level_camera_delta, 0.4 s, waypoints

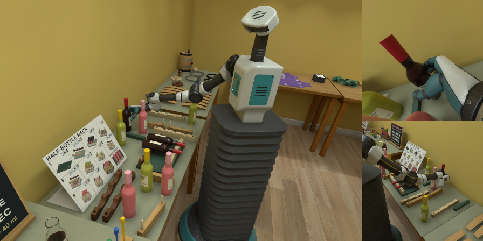R -317 794 1438, -52 42 -74, -82 0 57, 77, tips 15 1 125, 21 93 125, 4 93 126, -12 93 122, -27 91 109. Base. Camera 902, 4 48 87, 100 -7 0

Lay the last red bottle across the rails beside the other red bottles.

R502499500500499500501t500500500i500500500m500500500r500500500l499503499 B500500500
